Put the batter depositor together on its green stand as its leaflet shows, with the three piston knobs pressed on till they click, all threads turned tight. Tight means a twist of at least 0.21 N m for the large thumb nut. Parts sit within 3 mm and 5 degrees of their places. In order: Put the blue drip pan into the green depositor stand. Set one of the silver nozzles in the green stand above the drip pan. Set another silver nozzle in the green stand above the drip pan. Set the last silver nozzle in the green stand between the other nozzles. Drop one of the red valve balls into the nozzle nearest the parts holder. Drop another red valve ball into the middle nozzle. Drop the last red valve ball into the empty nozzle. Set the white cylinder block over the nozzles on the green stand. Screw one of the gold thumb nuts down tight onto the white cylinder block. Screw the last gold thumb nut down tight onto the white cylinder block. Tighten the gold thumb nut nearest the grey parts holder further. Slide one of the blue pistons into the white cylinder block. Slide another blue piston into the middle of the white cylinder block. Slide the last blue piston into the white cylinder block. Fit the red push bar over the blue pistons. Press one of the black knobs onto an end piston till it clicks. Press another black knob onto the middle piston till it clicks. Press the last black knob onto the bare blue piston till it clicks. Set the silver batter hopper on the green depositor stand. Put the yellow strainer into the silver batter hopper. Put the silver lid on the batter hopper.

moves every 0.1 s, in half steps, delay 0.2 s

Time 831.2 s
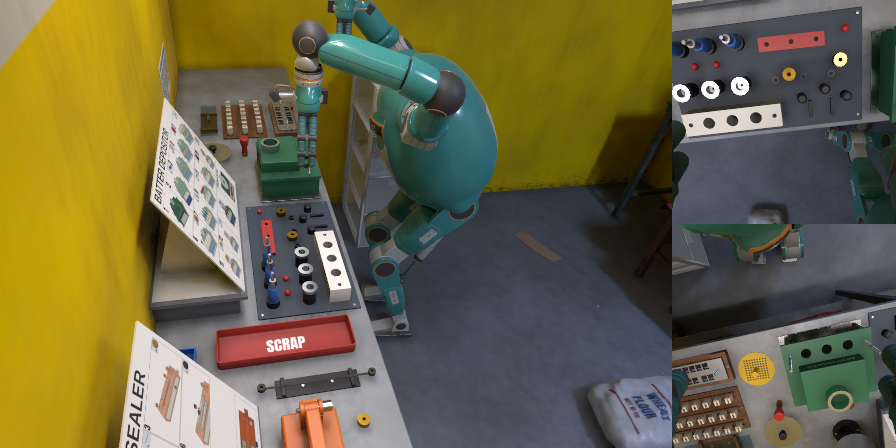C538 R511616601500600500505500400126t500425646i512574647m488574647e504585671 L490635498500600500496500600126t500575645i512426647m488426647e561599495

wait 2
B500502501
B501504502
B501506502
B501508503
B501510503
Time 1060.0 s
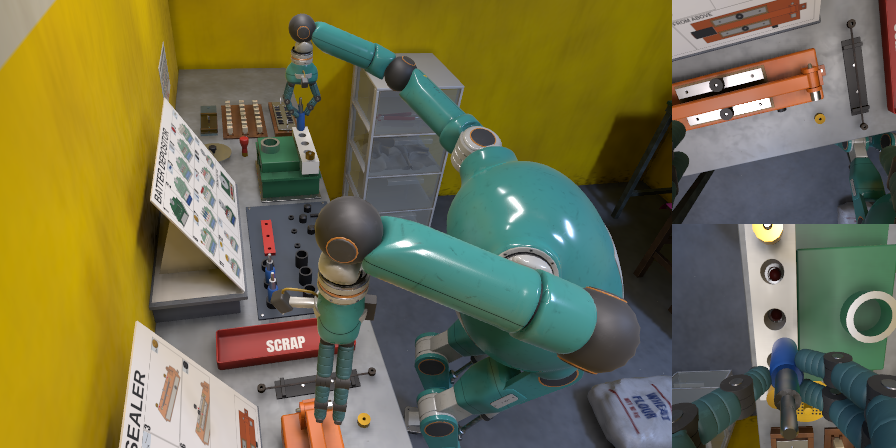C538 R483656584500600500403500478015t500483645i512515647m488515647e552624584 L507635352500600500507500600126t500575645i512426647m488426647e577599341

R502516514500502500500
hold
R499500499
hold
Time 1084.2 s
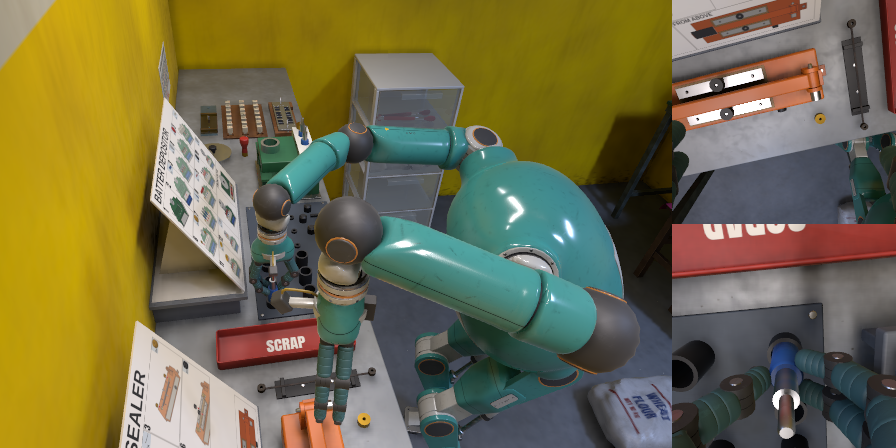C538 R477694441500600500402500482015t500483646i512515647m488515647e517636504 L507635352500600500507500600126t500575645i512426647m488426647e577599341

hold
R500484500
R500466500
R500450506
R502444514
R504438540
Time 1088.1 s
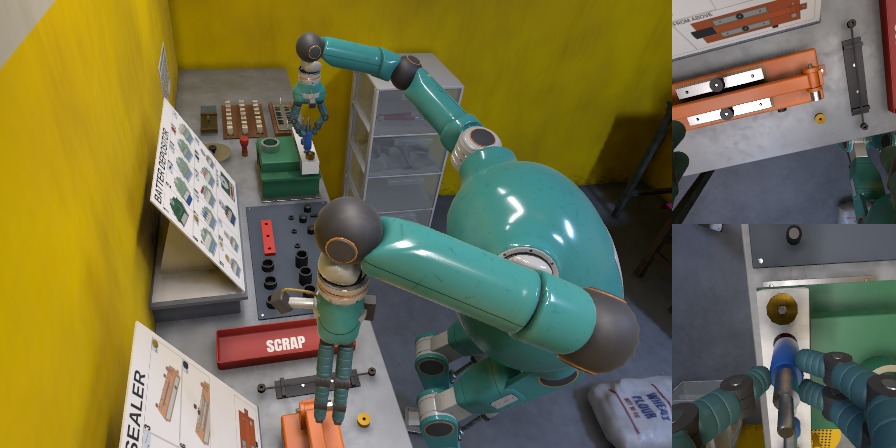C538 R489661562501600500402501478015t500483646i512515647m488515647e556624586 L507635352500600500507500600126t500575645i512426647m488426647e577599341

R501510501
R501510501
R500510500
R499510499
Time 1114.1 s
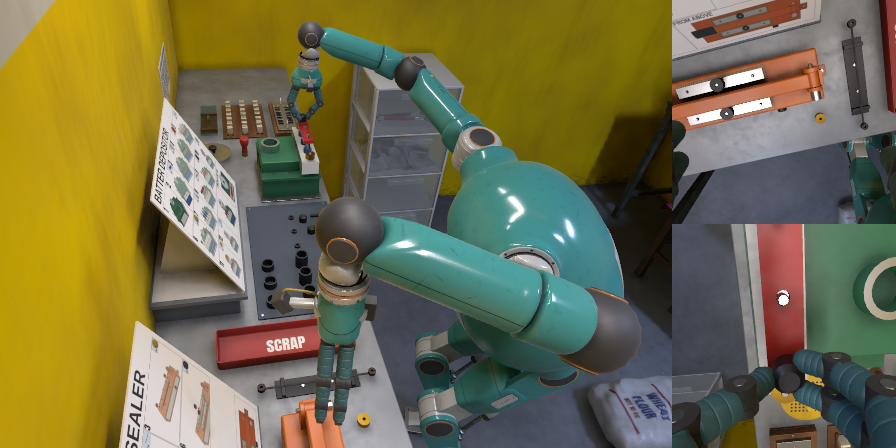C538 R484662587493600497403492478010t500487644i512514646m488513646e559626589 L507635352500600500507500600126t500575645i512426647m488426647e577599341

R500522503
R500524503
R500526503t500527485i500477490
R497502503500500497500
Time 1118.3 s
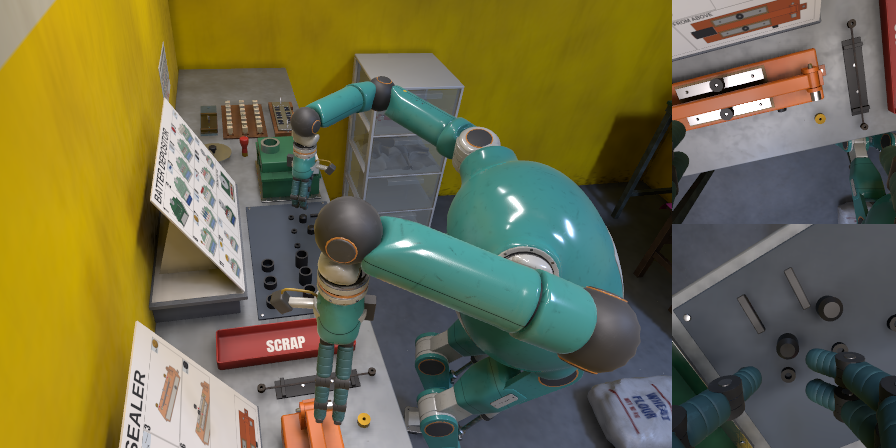C538 R489693519500600501479501402030t500476645i512523647m488522646e538637575 L507635352500600500507500600126t500575645i512426647m488426647e577599341

hold
hold
R499518501497500500500
R499536501497498500500
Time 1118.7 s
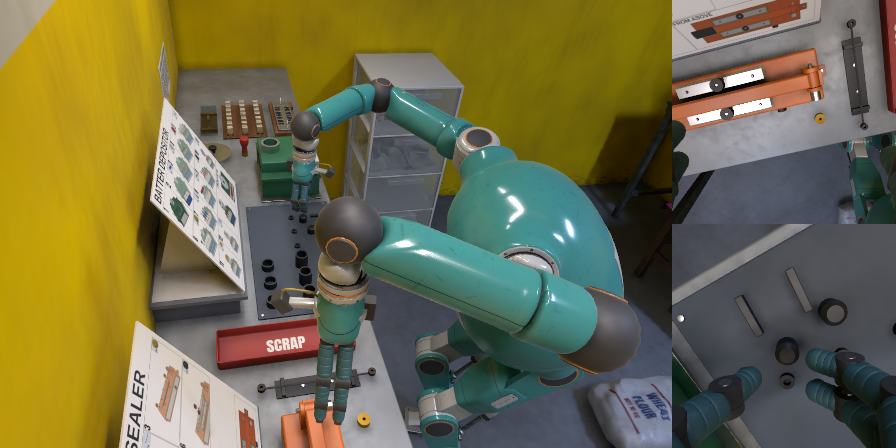C538 R489693519500600501480501402030t500476645i512523647m488522646e538637575 L507635352500600500507500600126t500575645i512426647m488426647e577599341

R499540501
R499534499
R500528500
R501522499
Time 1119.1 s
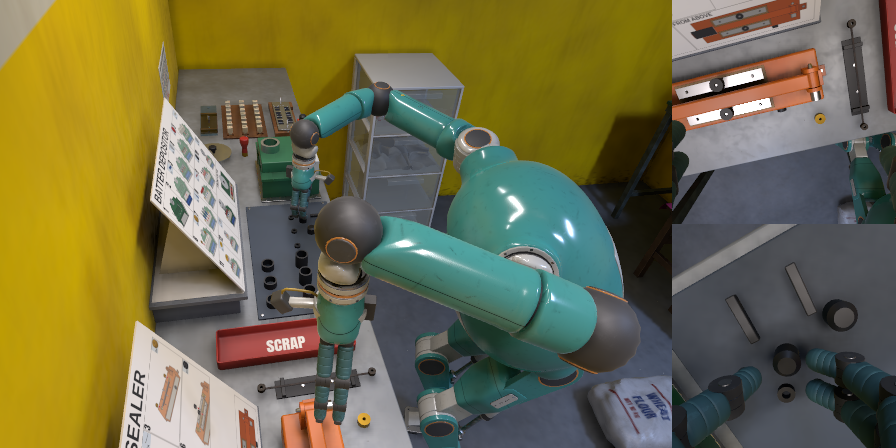C538 R488701519500600500480500402030t500476645i512523647m488522646e538641575 L507635352500600500507500600126t500575645i512426647m488426647e577599341

R501512499
hold
hold
Rt500504500i500496500m500497500
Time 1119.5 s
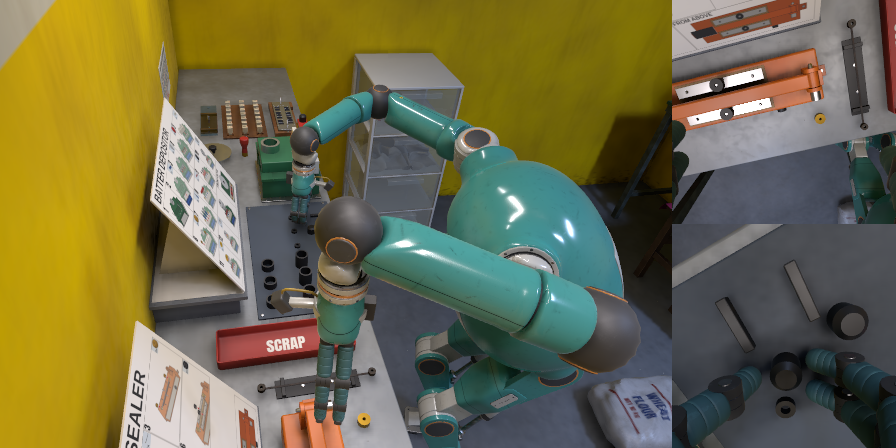C538 R488704519500600500480500402029t500476645i512523647m488522646e538643576 L507635352500600500507500600126t500575645i512426647m488426647e577599341

Rt500505500i500495500m500496500
Rt500505500i500495500
Rt500505500i500495500m500496500
Rt500505500i500495500m500496500
Rt500505500i500495500m500496500
Rt500499500i500499500m500496501
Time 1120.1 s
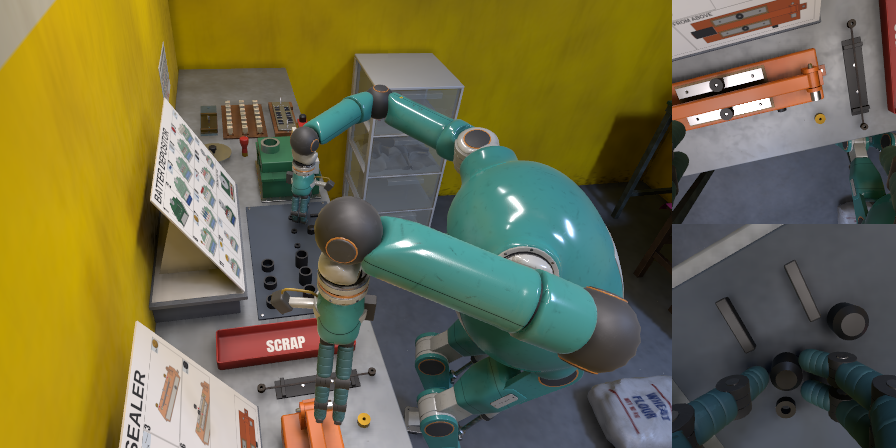C538 R488704519500600500480500402017t500483646i512517647m488517646e538642576 L507635352500600500507500600126t500575645i512426647m488426647e577599341

Rt500499500m500496501
Ri500500499m500495500
Rt500502499i500498499m500499499
Rt500513495i500490496m500492496
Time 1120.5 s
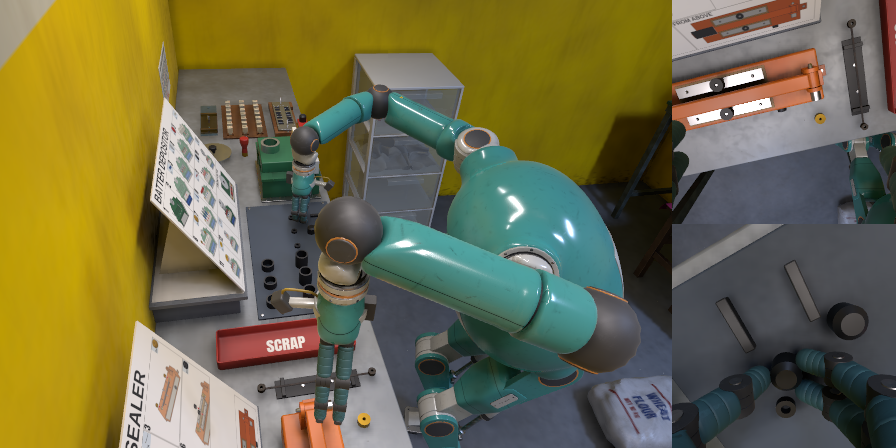C538 R488704519500600500480500402016t500482646i512516647m488514647e538642576 L507635352500600500507500600126t500575645i512426647m488426647e577599341

Rt500523490i500483494m500485493
Rt500524488i500481492m500482492
Rt500521490i500482493m500484493
hold
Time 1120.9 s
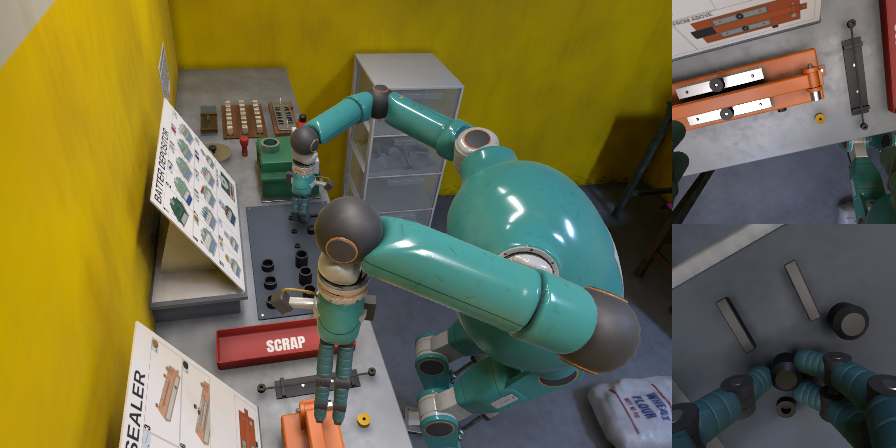C538 R488704519500600500480500402012t500485645i512515646m488512646e538642576 L507635352500600500507500600126t500575645i512426647m488426647e577599341

hold
R500484500
R499466501500502500500
R498450504499510501500e506474503
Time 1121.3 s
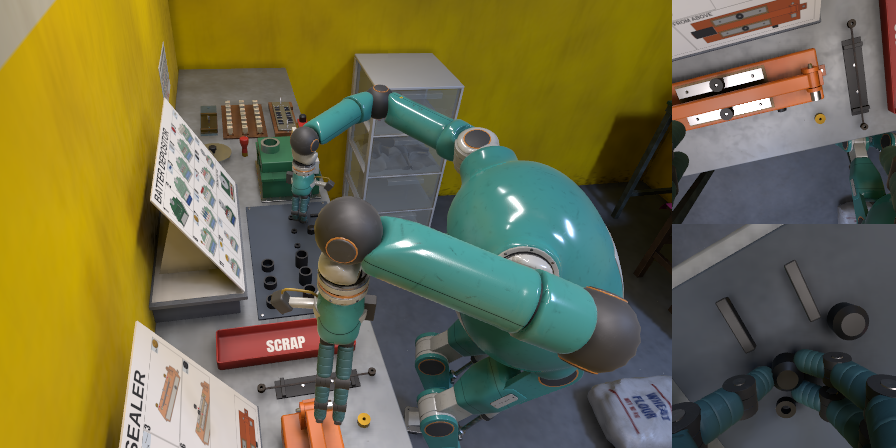C538 R488704519500600500480500402011t500485645i512515646m488512646e538642576 L507635352500600500507500600126t500575645i512426647m488426647e577599341

R500440508499516501500e510464505
R500424524500526500500
R499410537500536500500
R499408558500546500500
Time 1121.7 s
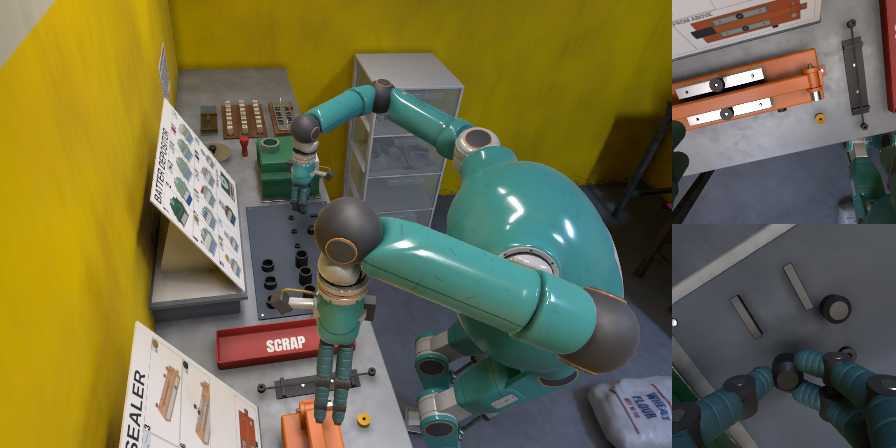C538 R488689522499600500469499405011t500486645i512515646m488512646e540635577 L507635352500600500507500600126t500575645i512426647m488426647e577598341

R497408573500554500500
R496414588501558499500
R496424596501560499500
R496430602500560500500i500481492
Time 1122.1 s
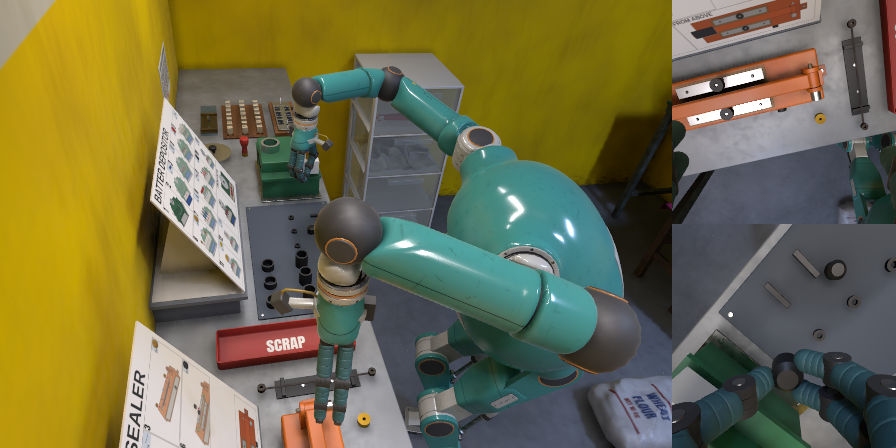C538 R488672534499600500439499420011t500486645i512515646m488512646e547628581 L507635352500600500507500600126t500575645i512426647m488426647e577598341

R499436605500558500500t500522489i500479491m500482492e532474514
R497448600503550500500t500521489i500480491m500483492
R498458592503542500500m500483493
R497470576501532499500t500521490
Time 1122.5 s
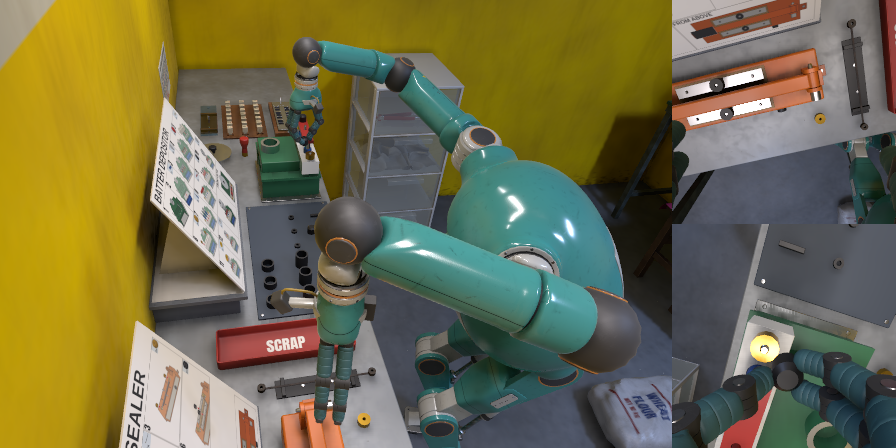C538 R487657557500600499411499454011t500485645i512515646m488512646e553623584 L507636352500600500507500600126t500575645i512426647m488426647e577599341

R497480562500524500500t500520490i500481492m500484493
R498494548501516501500t500522489i500479491m500482492
R500502535501510501500t500519491i500481492m500484493
R501506518503506500500
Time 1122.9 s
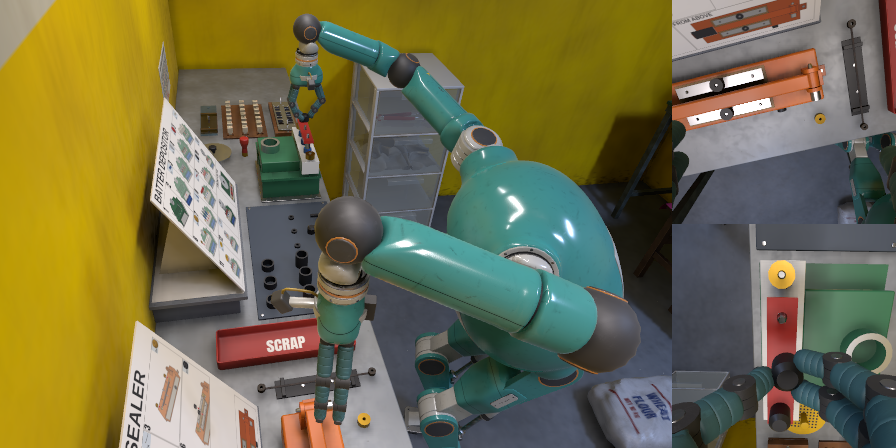C538 R486651572500600499403500475011t500486645i512515646m488512646e554622584 L507635352500600500507500600126t500575645i512426647m488426647e577599341

hold
R499500499
hold
hold
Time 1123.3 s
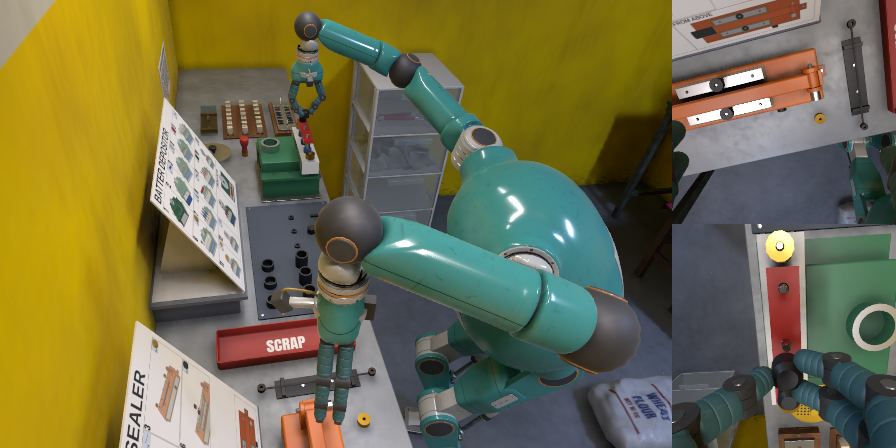C538 R486652576500600501402500479011t500485645i512515646m488512646e555622585 L507635352500600500507500600126t500575645i512426647m488426647e577599341

R500502497499500501500
R500504497497500503500
R500506497497500503500
R502508496497500503500
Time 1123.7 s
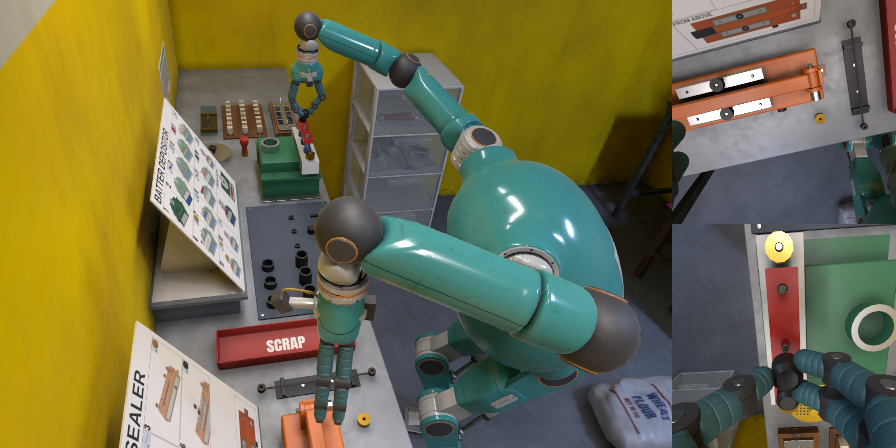C538 R486652575499600500402499479011t500485645i512515646m488512646e555623585 L507635352500600500507500600126t500575645i512426647m488426647e577599341

R500510497
R500510500
R500510500
R500510500
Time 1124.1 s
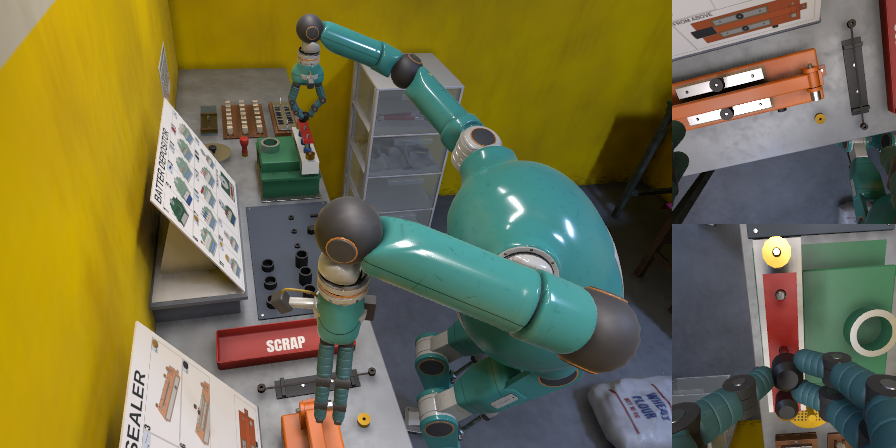C538 R486654575497600498402497479011t500485645i512515646m488512646e556623586 L507635352500600500507500600126t500575645i512426647m488426647e577599341

R500512500
R500512500
R500512500
R500510500
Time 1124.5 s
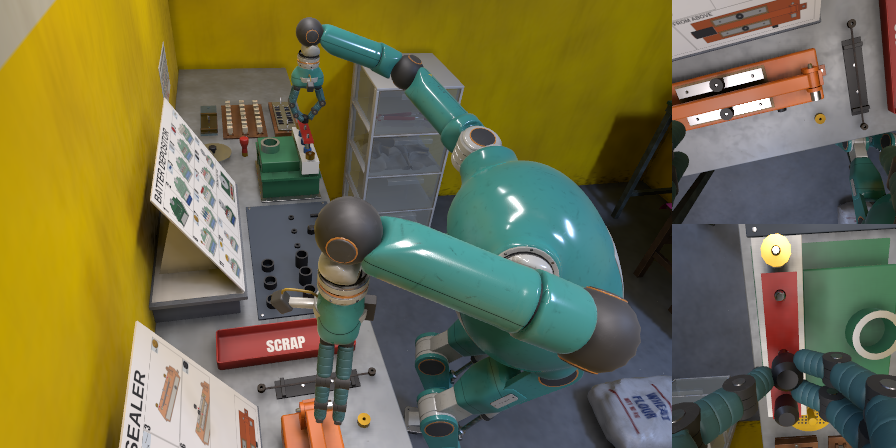C538 R486656575498600498402497479011t500485645i512515646m488512646e557624587 L507635352500600500507500600126t500575645i512426647m488426647e577599341

R500510500
R500512500
R500512500
R500512500
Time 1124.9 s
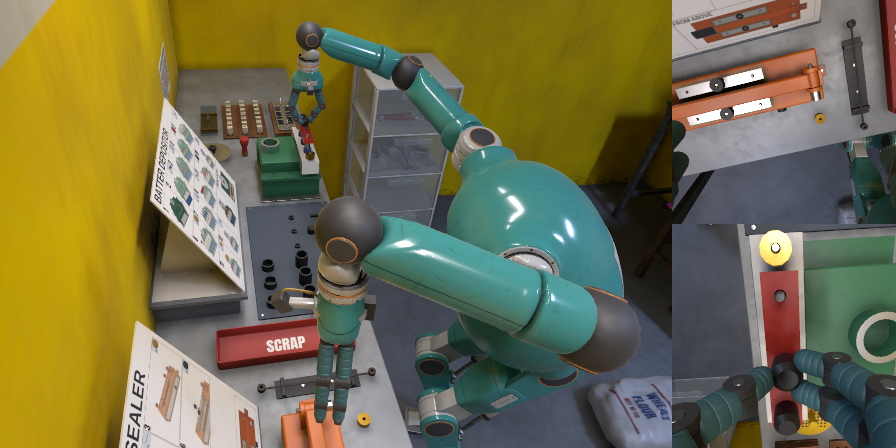C538 R486659575498600498402497479011t500485645i512515646m488512646e557625587 L507635352500600500507500600126t500575645i512426647m488426647e577599341

R500508500
R500506500
R500506500
R500506500
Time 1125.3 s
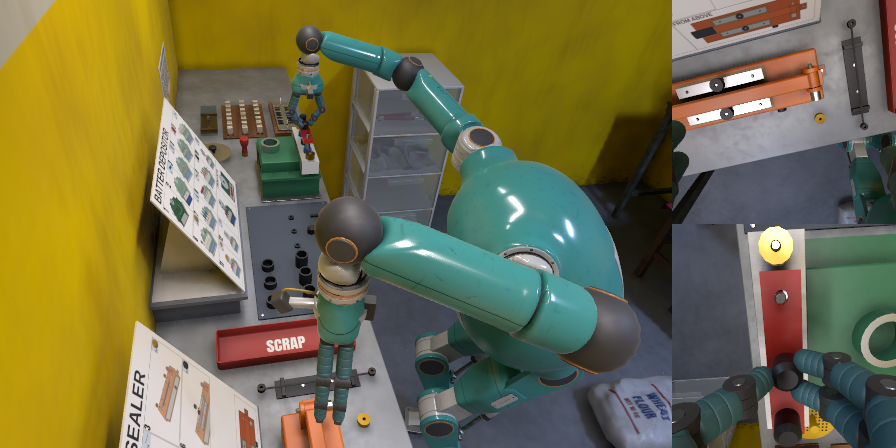C538 R486661575498600498402497479011t500485645i512515646m488512646e558626588 L507635352500600500507500600126t500575645i512426647m488426647e577599341

Rt500520490i500479490
R500500500t500523488i500477489m500481492
Rt500525487i500476488m500480491
hold
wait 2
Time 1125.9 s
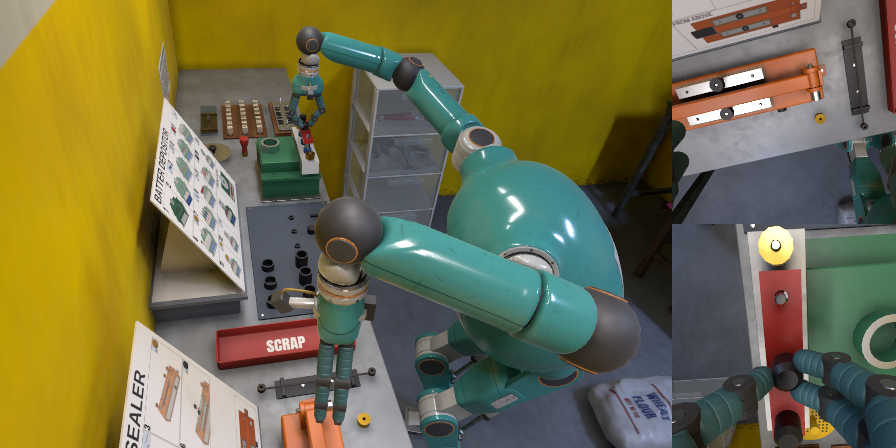C538 R486661575498600498402497479011t500485645i512514646m488512646e558626588 L507635352500600500507500600126t500575645i512426647m488426647e577599341

hold
Rt500522489i500479490m500483492
R500504500t500519491i500481491m500485494
R500510500
R500512500t500520490i500480490m500484493
R499516501t500524488i500478489m500482492
R499518501t500526486i500476488m500480490
R499520501t500528485i500475488m500479490
R499520501
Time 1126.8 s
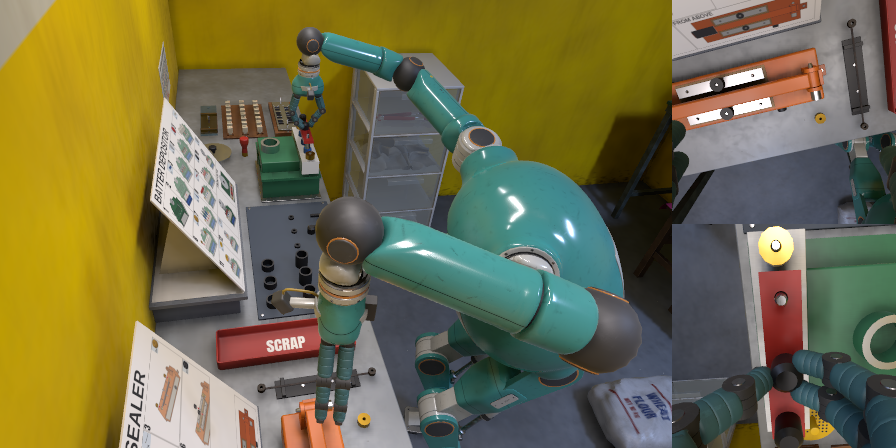C538 R486662575497600498402497479010t500485645i512514645m488511646e558626588 L507635352500600500507500600126t500575645i512426647m488426647e577599341

R499522501
R499524501t500528484i500477490m500479490
R499502501
hold
hold
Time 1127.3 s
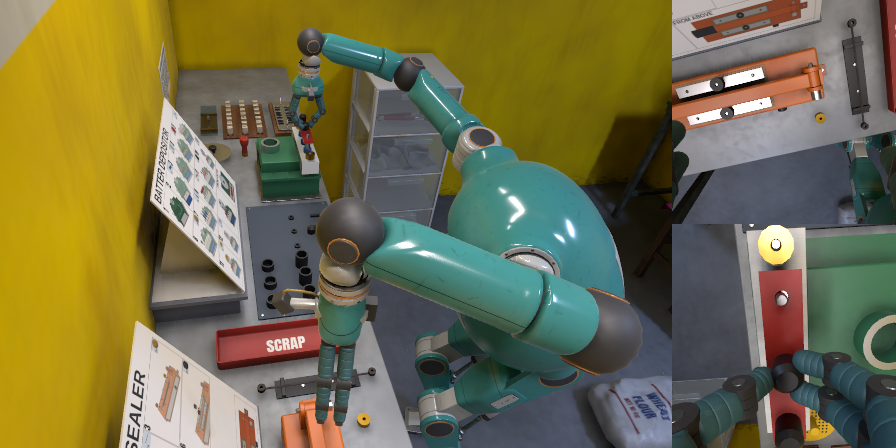C538 R486662575497600498402497479010t500486644i512514646m488511646e558626588 L507636352500600500507500600126t500575645i512426647m488426647e577599341

hold
hold
hold
R500500500
hold
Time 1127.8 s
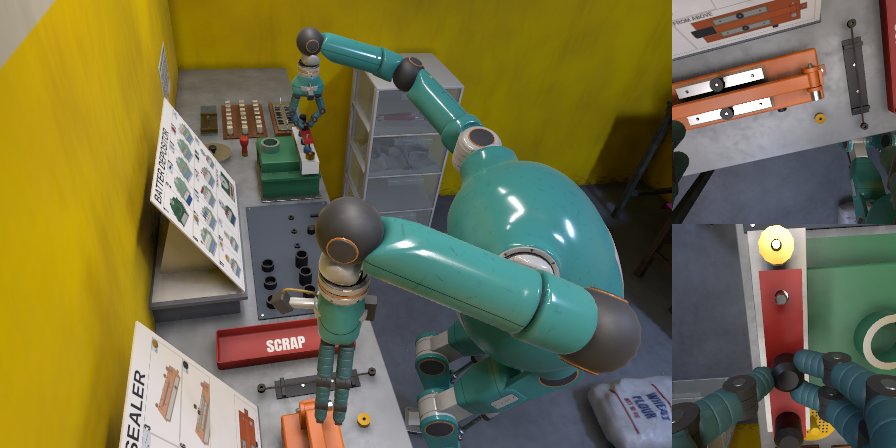C538 R486662575497600498402497479010t500486644i512514646m488511646e558626588 L507635352500600500507500600126t500575645i512426647m488426647e577599341

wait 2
R500502500t500520490i500483493m500484493
Rt500506497i500495498m500495498
R500504500t500499500i500501500m500501500
Rt500498500i500502500m500502500
Rt500498500i500503500m500503500
Rt500496500i500504500m500505500
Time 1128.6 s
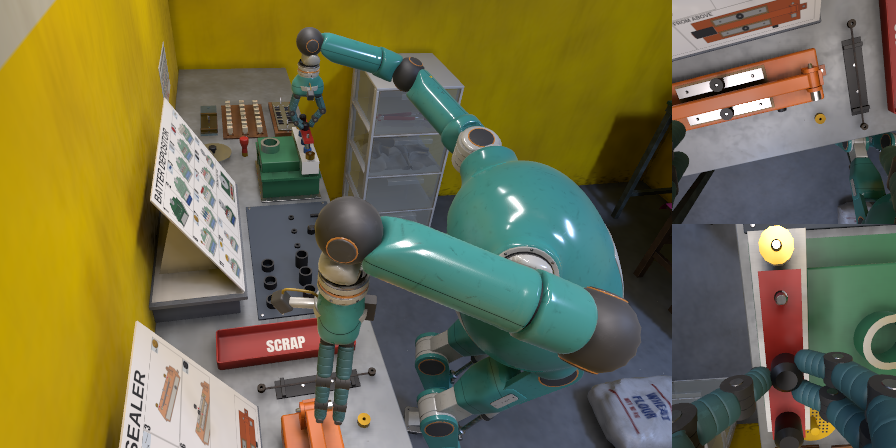C538 R486662575497600498402497479014t500483645i512516646m488513646e558626588 L507635352500600500507500600126t500575645i512426647m488426647e577599341

Rt500493500i500506500m500509500
hold
Rt500497501
Rm500502501
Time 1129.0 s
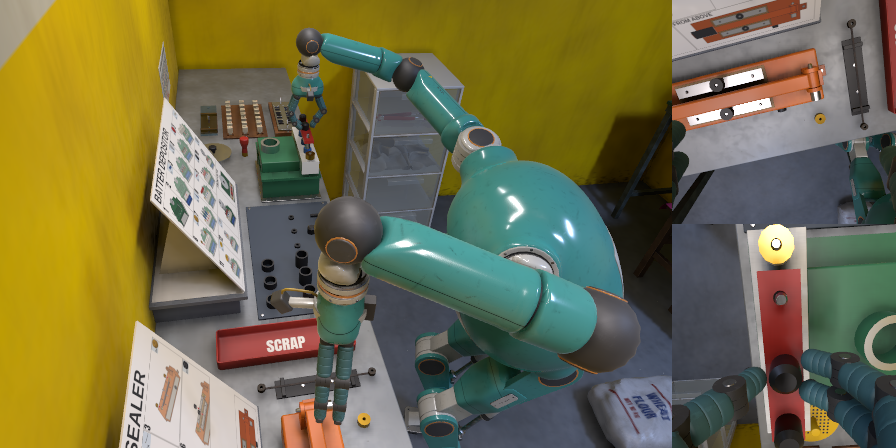C538 R486662575498600498402497479027t500477645i512521646m488521646e558626588 L507635352500600500507500600126t500575645i512426647m488426647e577599341

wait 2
R500494500
R499474499
R500462489
R505476455
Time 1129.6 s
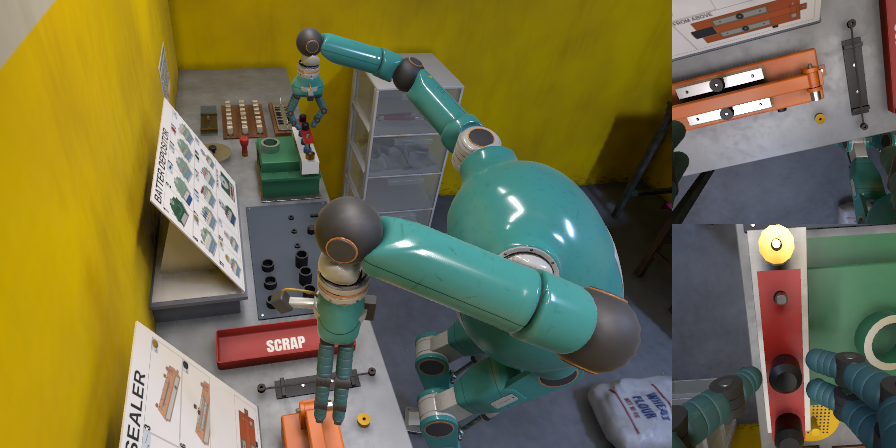C538 R486660575498600498402497479029t500476646i512523646m488523647e557626588 L507635352500600500507500600126t500575645i512426647m488426647e577599341

R509504421
R511530397
R513548384501502499500
R513558379e474510486
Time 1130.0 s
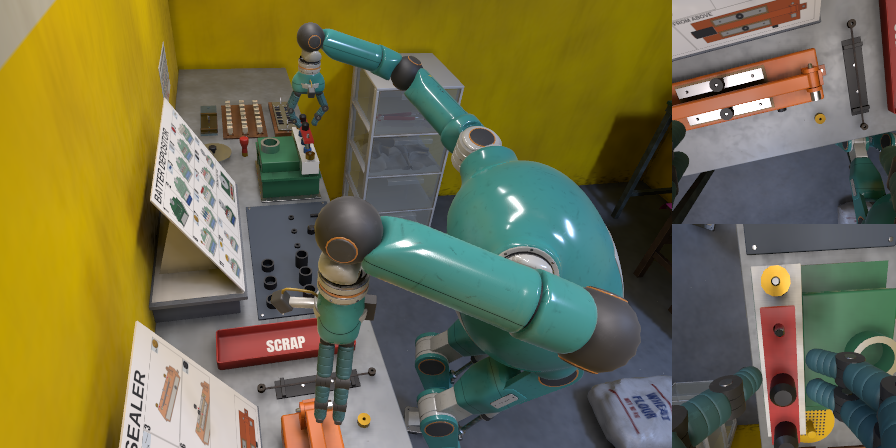C538 R487658563497600498402497479029t500476646i512523646m488523647e555626586 L507635352500600500507500600126t500575645i512426647m488426647e577599341

R515562380499502499500e465512480
R515564383499502499500e461512476
R515568386500502497500
R513564393
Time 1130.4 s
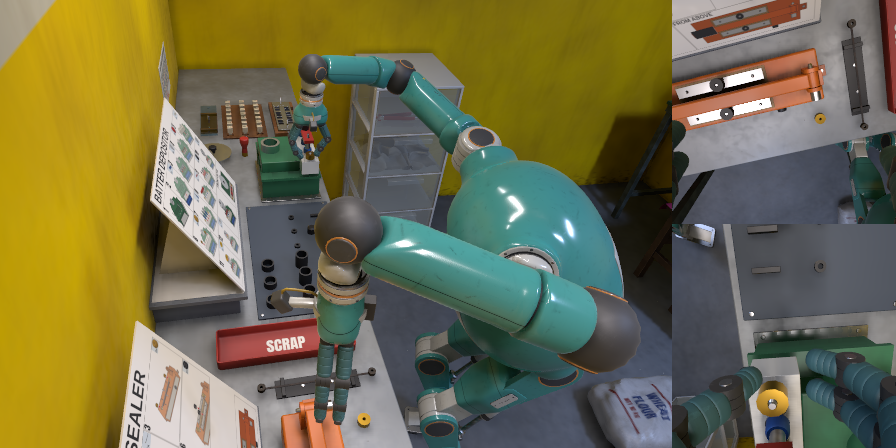C538 R491671537499600499402498480029t500476646i512523646m488523647e548628582 L507636352500600500507500600126t500575645i512426647m488426647e577599341

R511564403
R509556424
R508548444500502500500
R504540461
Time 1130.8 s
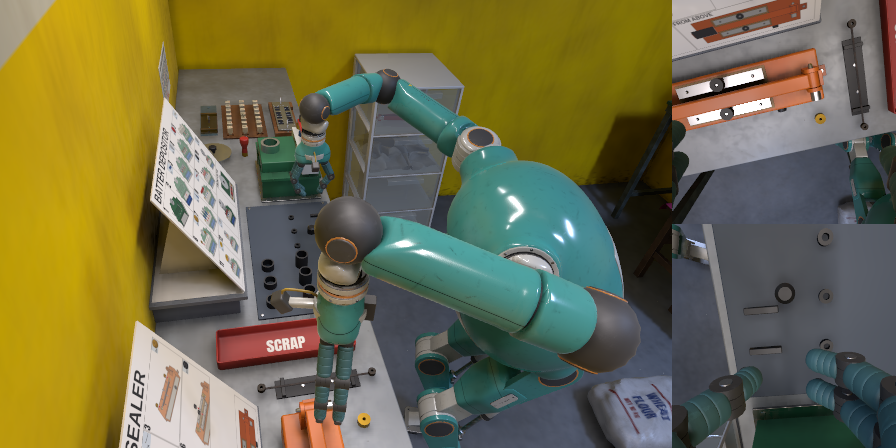C538 R494685515500600500402500481029t500477646i512523646m488523647e538634574 L507635352500600500507500600126t500575645i512426647m488426647e577599341

R502532476
R500518489
R500506497
hold
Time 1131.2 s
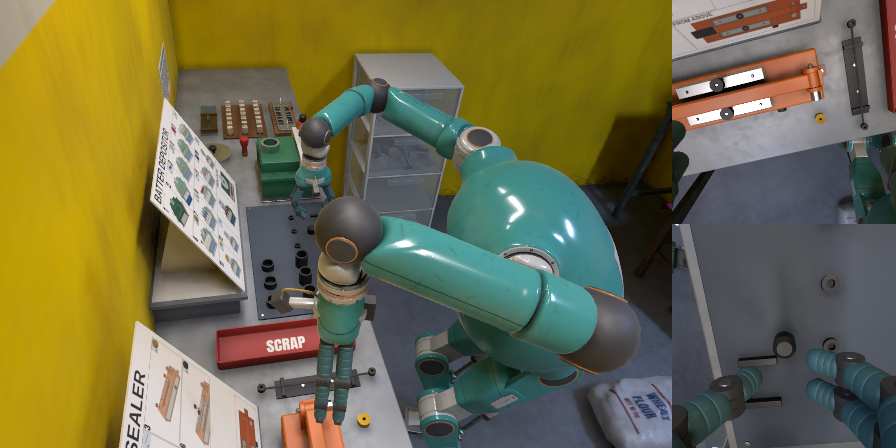C538 R495693507500600500402500482029t500477646i512523646m488523647e535637571 L507635352500600500507500600126t500575645i512426647m488426647e577599341

hold
R501518501
R504536502
R501540501
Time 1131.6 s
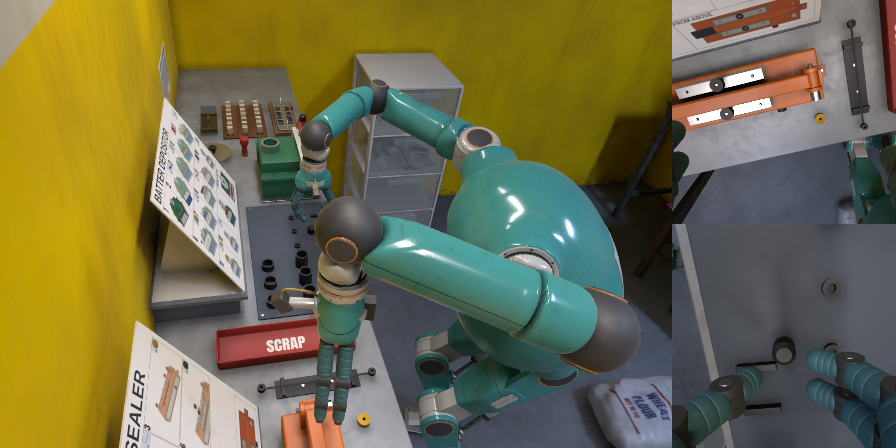C538 R495695507500600500402500482029t500477646i512523646m488523647e535638571 L507635352500600500507500600126t500575645i512426647m488426647e577599341

R500534500e497508497
R500528500
R500522500500500500500
R501514501
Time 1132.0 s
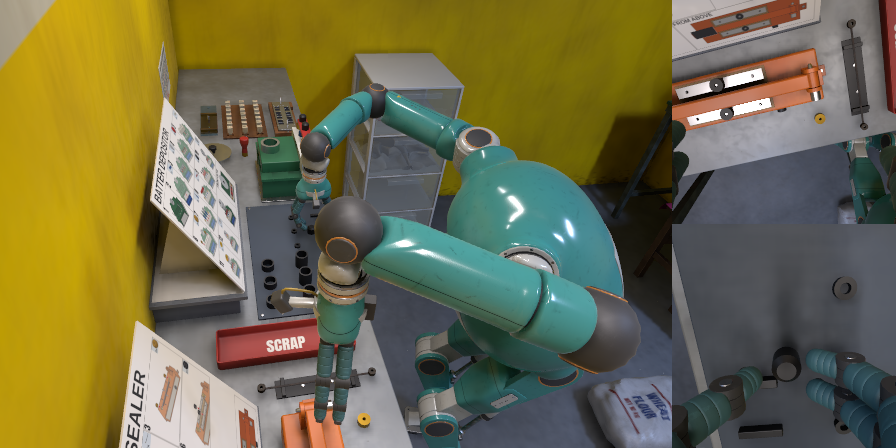C538 R495702507500600500402500482029t500477646i512523646m488523647e534640571 L507635352500600500507500600126t500575645i512426647m488426647e577598341

hold
L500500500
hold
Rt500504500i500497500m500495500
Rt500505500i500496500m500494500
Rt500505500i500496500m500494500
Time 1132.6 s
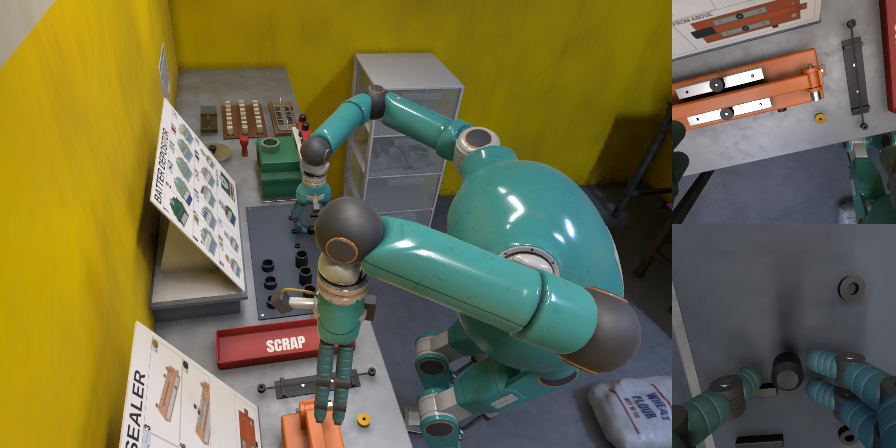C538 R496704507500600500402500482029t500477646i512523646m488523647e534641572 L507636352500600500507500600126t500575645i512426647m488426647e577599341

Rt500505500i500496500m500494500
Rt500505500i500496500m500494500
Rt500505500i500496500m500494500
Rt500500499i500496500m500499499
